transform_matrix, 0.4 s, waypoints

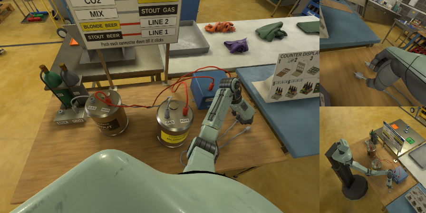R 718 89 84, 21 2 -98, 9 -100 0, 34, tips 19 30 148, 31 83 150, 8 83 150, -13 49 80. Base. Head 49 54. Camera 78 56 798, 38 44 -81, 76 -65 0
matrix: 0.974 0.090 0.207 0.718 0.088 -0.996 0.020 0.089 0.208 -0.001 -0.978 0.084; gripper: 0.034; thumb: 0.019 0.030 0.148; index: 0.031 0.083 0.150; middle: 0.008 0.083 0.150; ring: -0.013 0.049 0.080
base: 0.000 0.000 0.000
head: 0.857 0.944

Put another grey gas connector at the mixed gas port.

matrix: 0.982 0.062 0.179 0.720 0.069 -0.997 -0.030 0.086 0.177 0.041 -0.983 0.068; ring: -0.013 0.048 0.079
base: 0.000 0.000 -0.001
